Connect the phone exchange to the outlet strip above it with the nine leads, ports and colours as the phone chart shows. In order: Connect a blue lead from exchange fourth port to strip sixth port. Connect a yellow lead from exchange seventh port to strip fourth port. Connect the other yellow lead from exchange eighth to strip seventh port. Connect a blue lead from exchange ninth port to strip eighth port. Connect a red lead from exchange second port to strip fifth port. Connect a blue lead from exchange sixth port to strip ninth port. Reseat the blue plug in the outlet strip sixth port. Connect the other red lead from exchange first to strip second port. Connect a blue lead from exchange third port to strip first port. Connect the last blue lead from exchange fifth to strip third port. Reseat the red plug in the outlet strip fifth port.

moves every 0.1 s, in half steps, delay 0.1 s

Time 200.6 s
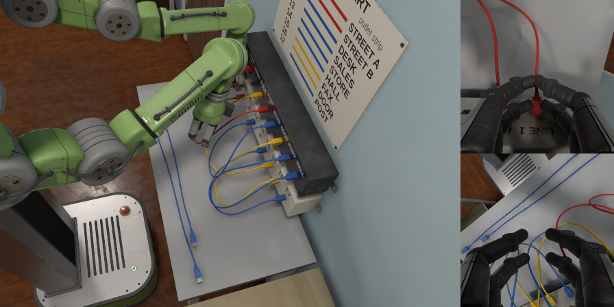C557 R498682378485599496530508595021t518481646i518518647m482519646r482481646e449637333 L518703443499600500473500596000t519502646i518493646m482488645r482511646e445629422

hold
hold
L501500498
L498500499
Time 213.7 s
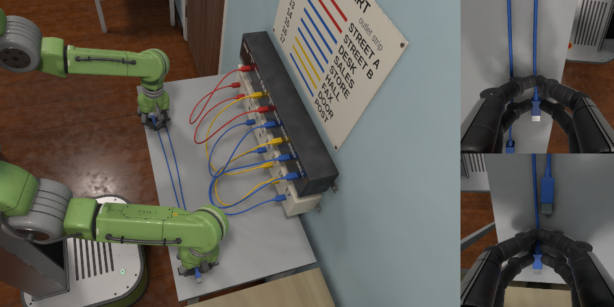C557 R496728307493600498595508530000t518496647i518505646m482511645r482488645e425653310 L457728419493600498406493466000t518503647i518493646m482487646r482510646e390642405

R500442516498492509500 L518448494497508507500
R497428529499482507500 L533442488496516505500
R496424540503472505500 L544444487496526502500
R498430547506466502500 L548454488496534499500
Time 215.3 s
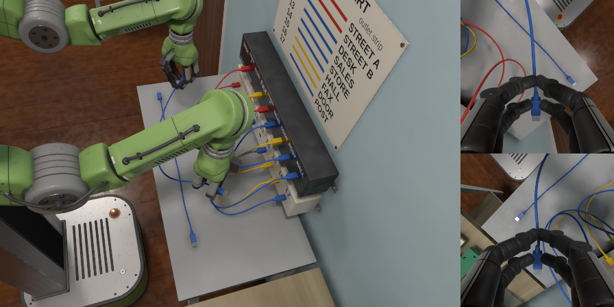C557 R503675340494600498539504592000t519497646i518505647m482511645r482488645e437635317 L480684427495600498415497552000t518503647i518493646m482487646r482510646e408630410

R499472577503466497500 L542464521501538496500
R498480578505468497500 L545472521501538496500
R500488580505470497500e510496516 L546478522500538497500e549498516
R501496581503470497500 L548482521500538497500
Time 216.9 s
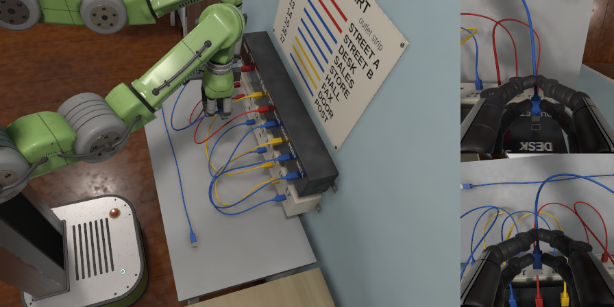C557 R504669387500600500477500597000t519497646i518506647m482511645r482488645e448628339 L511673441500600500472500596000t519503647i518493646m482487646r482510646e438623420

R501500498 L501500498
R503500497
L500498497
hold
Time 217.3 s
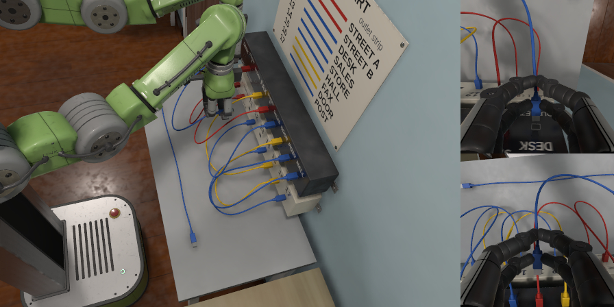C557 R505669387500600500477500597000t519497646i518506647m482511645r482488645e448628339 L511673442499600500472500596000t519503647i518493646m482487646r482510646e438623420

hold
hold
R497498497 L496498499
R493498497 L493498497 B502500500
R488498496 L488498496 B505500500
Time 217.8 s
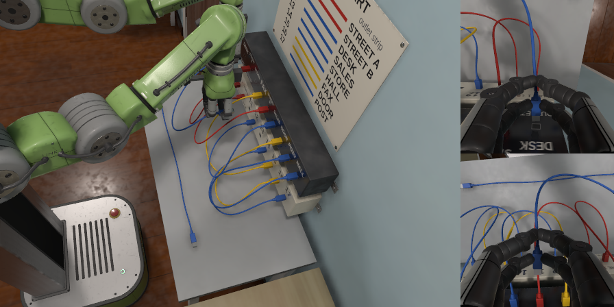C557 R505669387500600500477500597000t519497646i518506647m482511645r482488645e448628338 L511673441500600500472500596000t519503647i518493646m482487646r482510646e438623420

R484500495 L484498495 B508500500
R481502492 L479500494 B510500500
R476500491 L478500492 B512500500
R474498491 L474500491 B514500500
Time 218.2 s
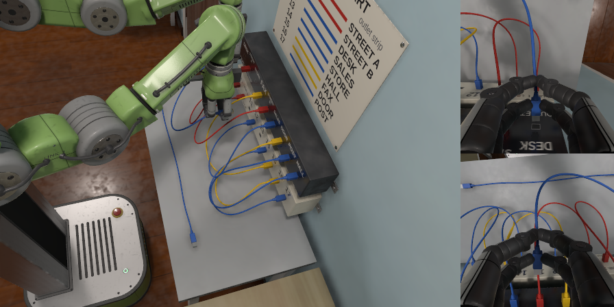C557 R504669386500600500477500597000t519497646i518506647m482511645r482488645e449629338 L511673441500600500472500596000t519503647i518493646m482487646r482510646e438624420

R469500490 L469498490 B515500500
R469498490 L468498489 B516500501
R469498490 L469498490 B515500501
R471498492 L472498490 B514500500
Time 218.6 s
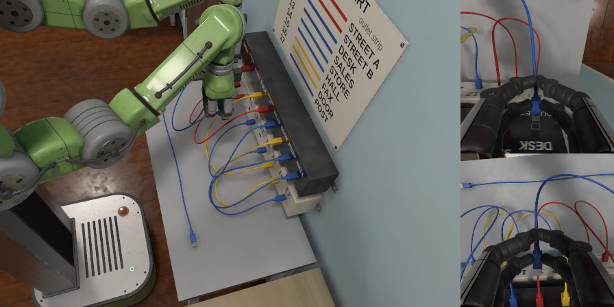C557 R505669387500600500477500597000t519497646i518506647m482511645r482488645e450630337 L511673442500600500472500596000t519503647i518493646m482487646r482510646e438626420

R474500491 L474500491 B513500500
R476500491 L476498491 B512500500
R482498493 L481500495 B509500500
R487498494 L487498494 B506500500
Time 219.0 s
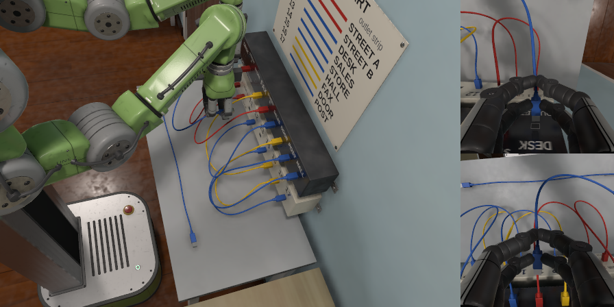C557 R505669387500600500477500597000t519497646i518506647m482511645r482488645e452631336 L511673442500600500472500596000t519503647i518493646m482487646r482510646e439628420

B504500500
R494498498
hold
hold
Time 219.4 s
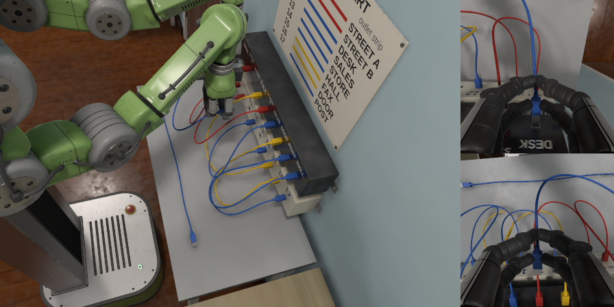C557 R505669387500600500477500597000t519497646i518506647m482511645r482488645e452631336 L512673442500600500472500596000t519503647i518493646m482487646r482510646e439628420

hold
hold
hold
L503498500
L507498501
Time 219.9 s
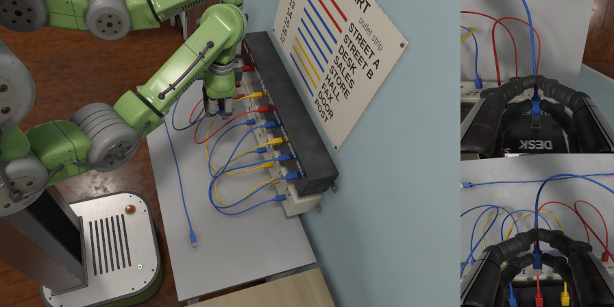C557 R505669387500600500477500597000t519497646i518506647m482511645r482488645e453631336 L512673442500600500472500596000t519503647i518493646m482487646r482510646e440628420

L509498502
L509498502
L507498501
L507498501
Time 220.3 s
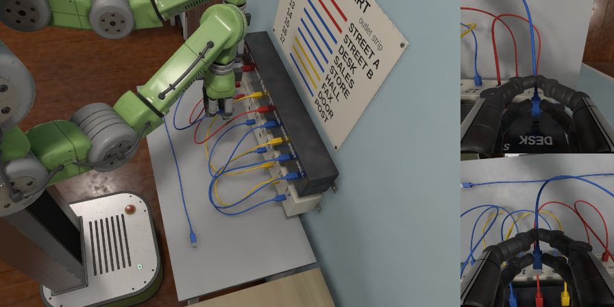C557 R505669387500600500477500597000t519497646i518506647m482511645r482488645e453631336 L514673442499600500472500596000t519503647i518493646m482487646r482510646e442627421

L507496501
L506496502
L509494502
L512496502
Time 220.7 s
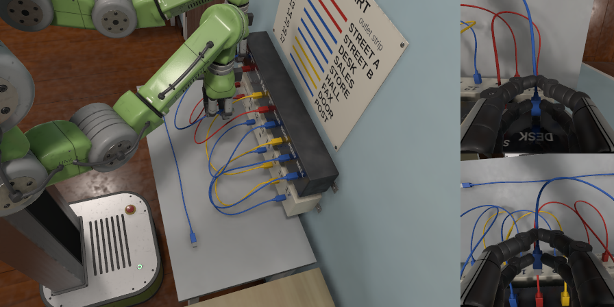C557 R505669387500600500477500597000t519497646i518506647m482511645r482488645e453631336 L515673443499600500472500596000t519503647i518493646m482487646r482510646e443626421

L513498503
L512498502
L512496502
L512496502
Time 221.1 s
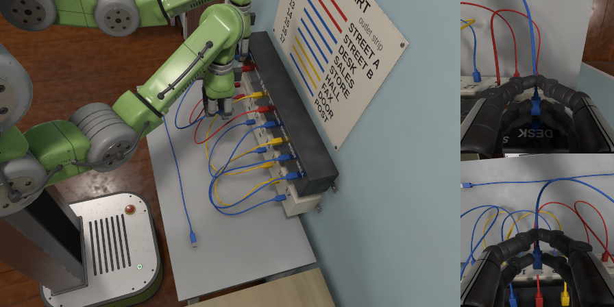C557 R505669387500600500477500597000t519497646i518506647m482511645r482488645e453631336 L516673443499600500472500596000t519503647i518493646m482487646r482510646e445626422

L513496503
L516496503
L513498503
L512496502
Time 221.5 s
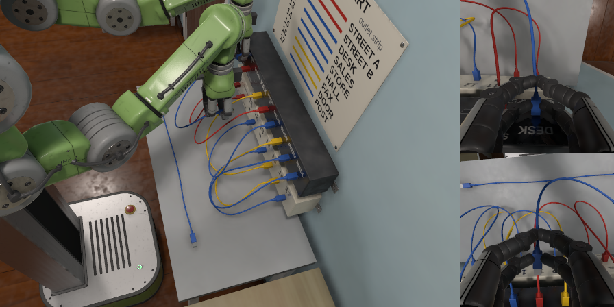C557 R505669387500600500477500597000t519497646i518506647m482511645r482488645e453631336 L517673444499600500472500596000t519503647i518493646m482487646r482510646e446625422

L501498498
hold
L503500500500500500500
L501498498
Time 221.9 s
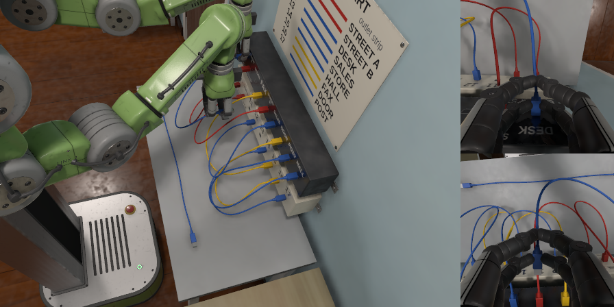C557 R505669387500600500477500597000t519497646i518506647m482511645r482488645e453631336 L517673444499600500472500596000t519503647i518493646m482487646r482510646e446625422

hold
hold
L500496497
L497496497
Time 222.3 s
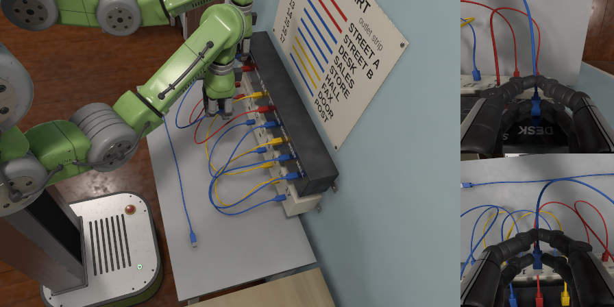C557 R505669387500600500477500597000t519497646i518505647m482511645r482488645e453631336 L517673443499600500472500596000t519503647i518493646m482487646r482510646e446625422

L494498495
L491498495
L491498495501500498500
hold
